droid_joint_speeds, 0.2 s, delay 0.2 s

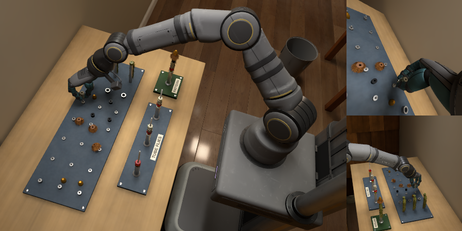R joints 30 50 38 81 -16 24 -24, 629 14 49, 0 0 -100, 90 43 0, 5, tips 12 30 105, 20 47 105, 5 48 105. Torso joints 508. Base. Camera 345 479 802, 0 -55 -84, -95 -25 16

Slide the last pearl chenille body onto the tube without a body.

[0.16, -0.75, 0.25, 0.69, 0.25, -0.05, 0.22, 1.00, 0.000, 0.000, 0.000, 0.000, 0.000, 0.000, 0.000, 0.000, 0.000, 0.000, 0.000, 0.000, 0.00]
